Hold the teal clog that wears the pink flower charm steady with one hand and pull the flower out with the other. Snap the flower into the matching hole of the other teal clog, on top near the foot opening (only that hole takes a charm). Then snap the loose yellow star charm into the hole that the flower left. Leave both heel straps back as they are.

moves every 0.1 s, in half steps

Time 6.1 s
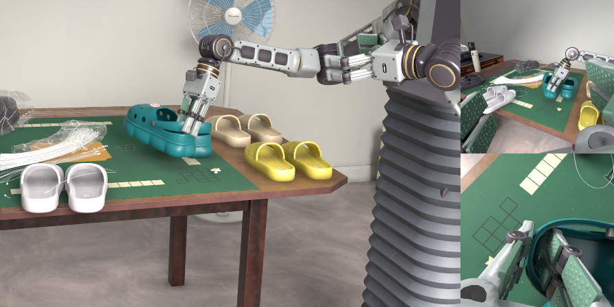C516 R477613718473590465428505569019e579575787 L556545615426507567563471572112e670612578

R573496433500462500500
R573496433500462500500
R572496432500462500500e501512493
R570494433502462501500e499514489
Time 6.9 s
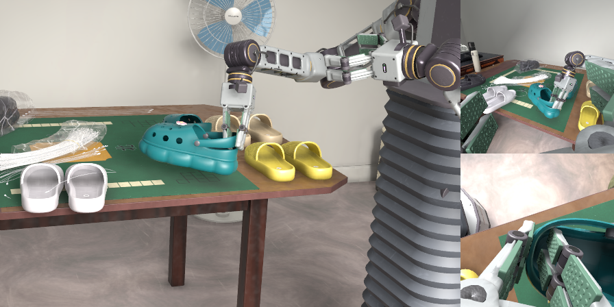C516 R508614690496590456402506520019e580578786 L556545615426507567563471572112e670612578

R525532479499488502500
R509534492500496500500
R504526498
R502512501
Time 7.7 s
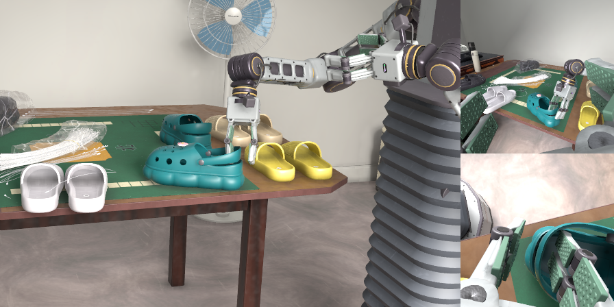C516 R511622687499590456401505514047e581580784 L556545615426507567563471572112e670612578

hold
hold
R503460500 L474504528492500491460
R500426500500502500494e483490499 L447512558484500479460e402488484
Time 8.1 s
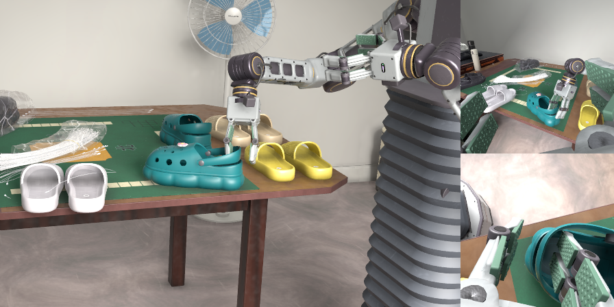C516 R511619687498590456401505514046e581579785 L554545617427510567562471572112e666612577

R492414504504506495500e472488490 L436514569479498475460e379484496
R482422509508510491500 L434514570479498475500e379474499
R470432514512516489500 L434514570479500475500e379464499
R460450517516522484500 L434514570480500473500e380456507
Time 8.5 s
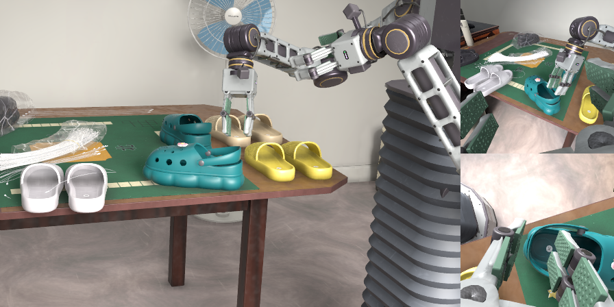C516 R506603689500592461403509522040e574576782 L539549632431534564556470577108e641607575

R455464517518526481500 L434516570480498473460e384452518
R454468519520526482500 L435518573479498475460e390448526
R455468520520526482500 L437522573478498477460e401446535
R456466518518526481500e446472458 L440526573479498478460e412446541
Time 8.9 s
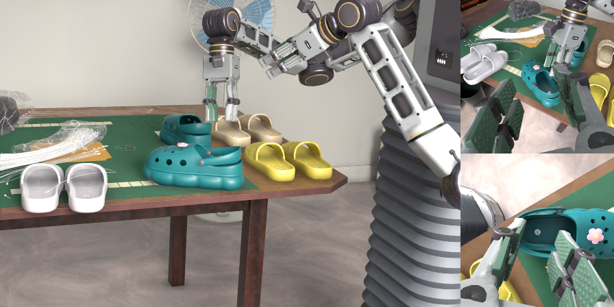C516 R496596693506596474411518543040e563573773 L523554648439556556550472582043e618596580

R458468517517526483500e449456468 L445532574480498481460e426450546
R459470518518528484500e451446475 L447540573480498483474e437454549
R459470518518528484500e453442475 L453548570480498486500e449462549
R462472515517528486500e458444473 L460558568480496489500e463470548
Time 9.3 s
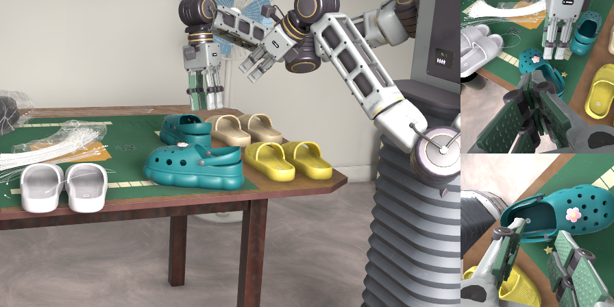C516 R486591697515598485425521562040e552562767 L511564663447572546545478586000e604586590

R465476510516530487500e463446475 L468566564483496496500e473476532
R470478509515532489500e469450475 L476574561484496500500e477474512
R474482507513532490500e473454476 L483582556485496503500e478472498
R476484504513532490500e475456477 L488582552485496506500e483474499
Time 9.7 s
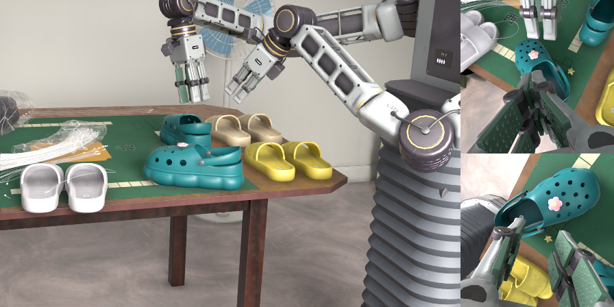C516 R479587699521597491441520578040e546551762 L505578675448578535542487590000e598581593

R480488502512534492500e479458478 L489586548486496507500e483478504
R484490500511536493500e484462482 L489588548489498507500e480472509
R488494498509536495500e488476483 L484590541492498504500e481472513
R491496495508534496500 L479588532495498503500e483476520
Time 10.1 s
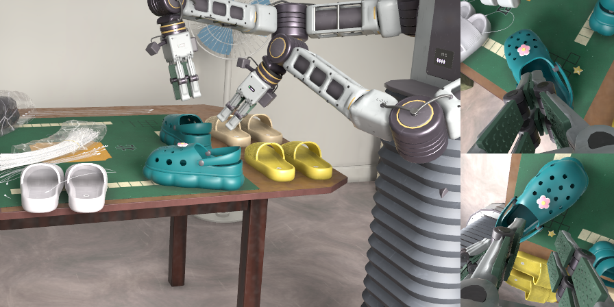C516 R474585700526596494468515594040e543543759 L500600687444579525540499592000e594575595

R495500491508534499500 L485558519e490488515
R499502489507536501500 L496520505
R505504488507536501500
R506506489507536501500
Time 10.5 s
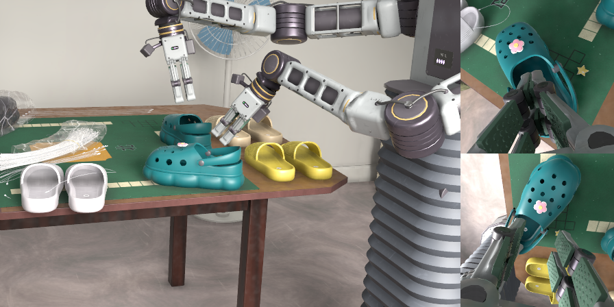C516 R473587698525597493494509599040e542544758 L498608689443579524539500592000e593574596

R505508488509536502500
R503508487507536504500
R504508485506536502500
R506508487506536502500
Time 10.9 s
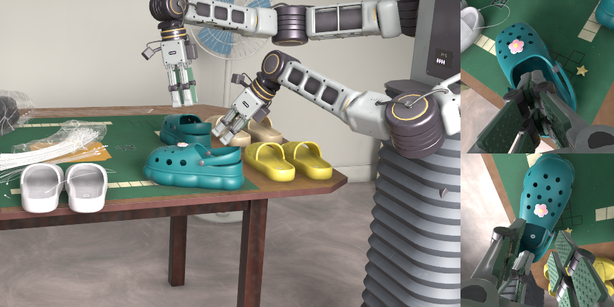C516 R473589695521597492518504598040e543545759 L498608689443579524539500592000e593574596

R506506487506536502500
R506506489506536502500
R505504491504524501500
hold
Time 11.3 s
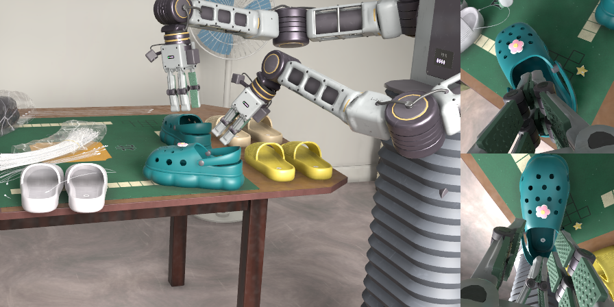C516 R474591693517598491544500590040e543547759 L498608689443579524539500592000e593574596

hold
hold
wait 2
L503494500
R504496498 L504494498
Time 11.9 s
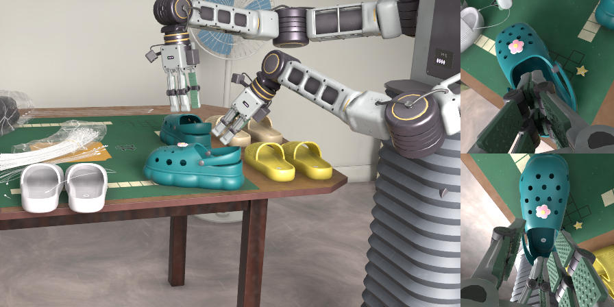C516 R474591693517598491544500590040e543547759 L498607689443579524539500592000e593574596

L504494498
hold
hold
R502514501 L484524510500502500500
R499532504 L468548520500504500500e486480533
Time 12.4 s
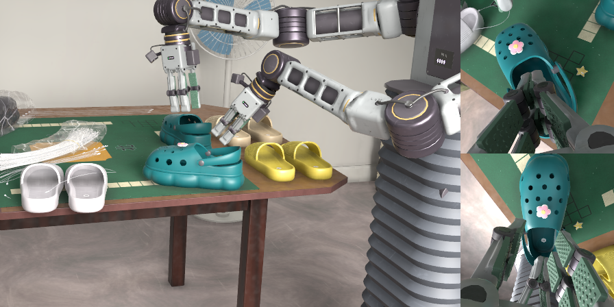C516 R474592693517598491544500590040e543547759 L497609690444579525540500592000e593574598

R498542506 L469558519500504500500e488482534
R496540505500502500500 L475550511e496494533
R497538503 L485544509
R500536503 L489536507
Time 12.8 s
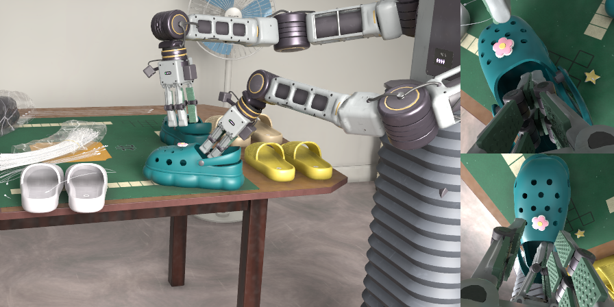C516 R473602694518598491545500589040e544550759 L490621693444579526541500591000e592572604

R502530501 L495530503
R502524501 L497524500498500499500e496492517
R503524500 L500520497497500497500e493486515
R503522500 L501528493498498496500e494490516
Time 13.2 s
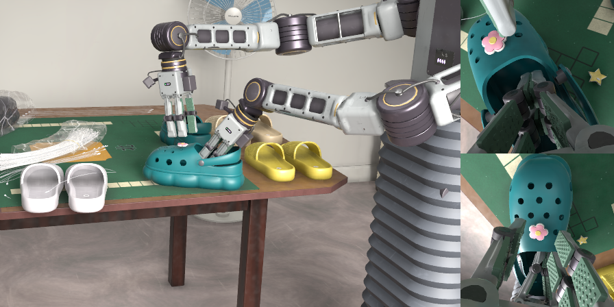C516 R473609694518598491545500589040e545552759 L489626694445579525541500591000e591571607

R500514500 L500540490497498495500e500498518
L502550488496498492500e503506521
L502552488
hold
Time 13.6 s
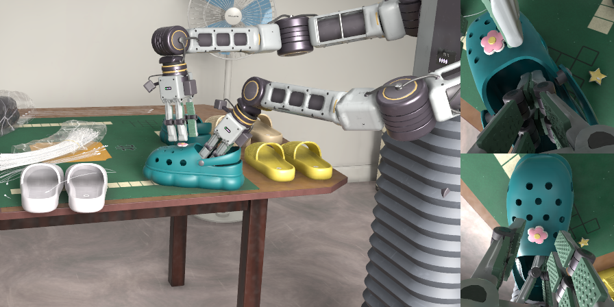C516 R473611695517598491545500589040e545553758 L489626694446581524541500591000e590569608

hold
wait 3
R497500500
R496500499
hold
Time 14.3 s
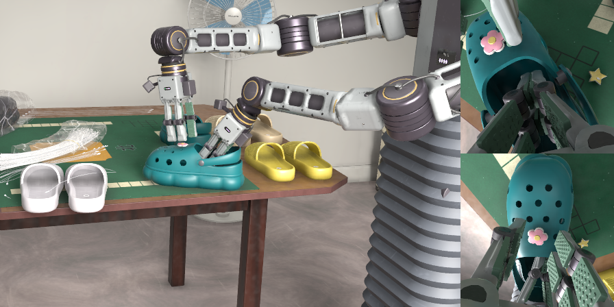C516 R472611694517598491545500589040e544553758 L489626694446581524541500591000e590569608

hold
hold
R499510502
R499520502
R497520500500502500500
